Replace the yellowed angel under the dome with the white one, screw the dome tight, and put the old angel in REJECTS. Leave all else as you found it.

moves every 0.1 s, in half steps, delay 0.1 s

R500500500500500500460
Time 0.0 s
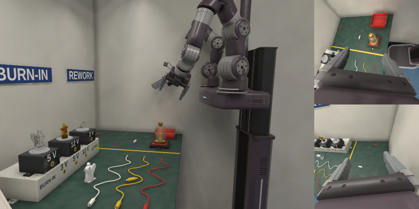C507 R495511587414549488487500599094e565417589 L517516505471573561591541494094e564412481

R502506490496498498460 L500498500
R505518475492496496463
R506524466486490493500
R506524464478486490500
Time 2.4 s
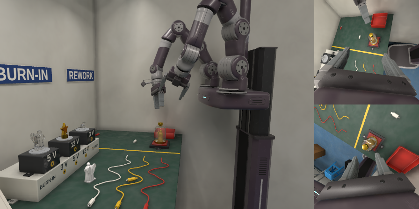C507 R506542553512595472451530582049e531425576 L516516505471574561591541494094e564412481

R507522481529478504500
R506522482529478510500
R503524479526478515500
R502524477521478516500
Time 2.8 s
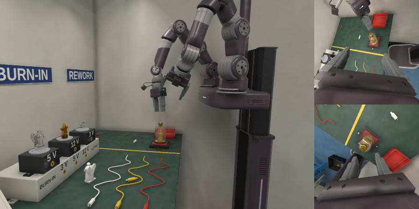C507 R506547549507600494436509576049e531427565 L516516505471574561591541494094e564412481

R502524475514482514500
R502522472509488511500
R503516479504494507500
hold
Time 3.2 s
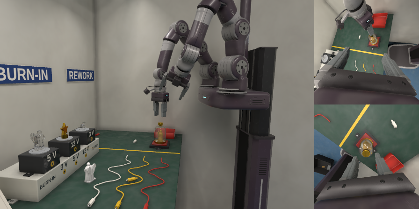C507 R506551544500600500430500571049e531430557 L516516505471573561591541494094e564412481

hold
hold
hold
hold
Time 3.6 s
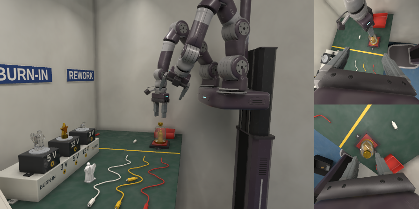C507 R506551544500600500430500571049e531430557 L516516505471573561591541494094e564412481

R503498503
R504498505
hold
hold
R503500500500500500493
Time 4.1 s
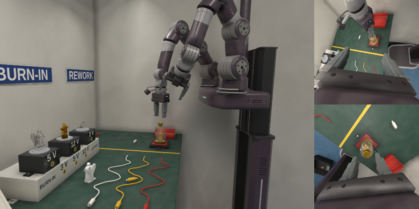C507 R506551544500600500430500571049e531430557 L516516505471573561591541494094e564412481

R504516502
R504532505502500499500
R504538505
R503534503
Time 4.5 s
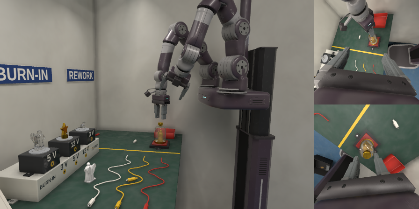C507 R507557545501600501430500571042e528435556 L516516505471573561591541494094e564412481

R504526502
R503518500
R503508500
R501502502
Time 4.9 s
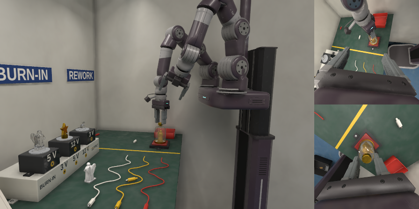C507 R507562545501600501430500571042e526438554 L516516505471573561591541494094e564412481

hold
hold
R501498502500500500460
R503498500500500500460
R503498500500500500460
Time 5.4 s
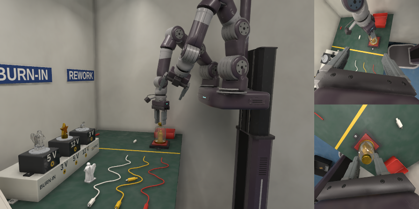C507 R507562545501600501430500571028e526438554 L516516505471573561591541494094e564412481

R504498502500500500490
R501498502500496500490
R501498502500484500490
R501498502500464500500
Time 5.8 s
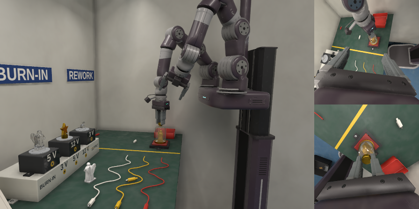C507 R507562545501600501426500568026e526438554 L516516505471573561591541494094e564412481

R501498502498432501500
R501498502497406500500
R501498502499396498500
R503498500500394500500
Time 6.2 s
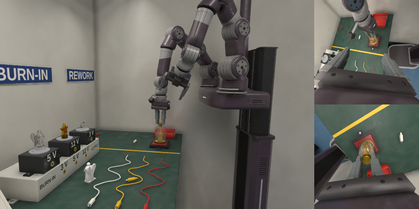C507 R507562545500600500402500522026e526438555 L516516505471573561591541494094e564412481

R504498502500392500500
R501498502499392498500
R501498502499394498500
R501498502500394500500
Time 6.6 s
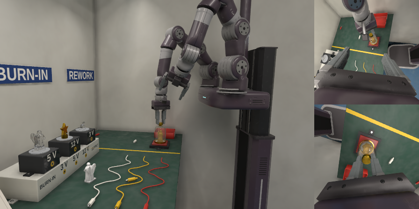C507 R507561545500600500422500438026e526438555 L516516505471573561591541494094e564412481

R501498502500392500500
R501500502500392500500
R501500502500392500500
R501500502500392500500
